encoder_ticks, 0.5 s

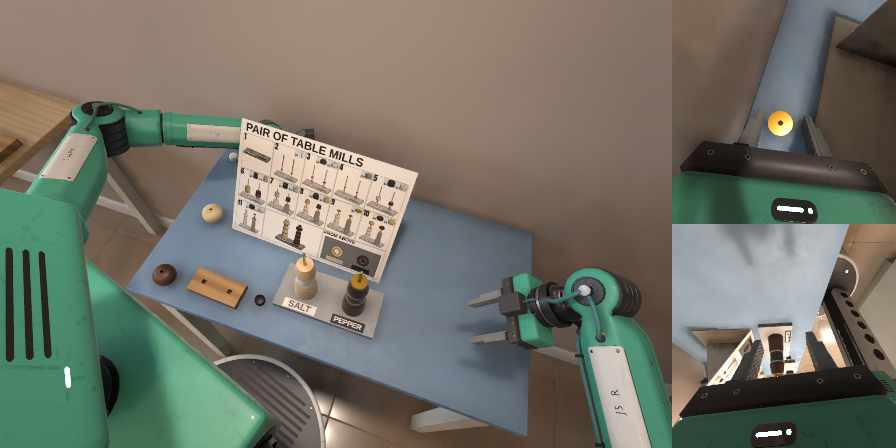R joints 72 71 -63 107 -63 95 -78, 482 -342 182, -22 45 -87, -90 -44 0, 60. L joints 76 46 -94 86 -68 38 -45, 690 169 16, 25 -65 -72, -93 -37 0, 51. Torso joints 574. Base. Camera 158 -213 806, 46 28 -84, 57 -82 4
2864,2857,1330,3264,1330,3132,1163,60,2916,2575,976,3028,1278,2486,1532,51,574,0,0,2048

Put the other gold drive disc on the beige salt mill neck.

2863,2857,1329,3264,1329,3131,1162,60,2921,2577,972,3030,1281,2487,1533,18,575,0,0,2048
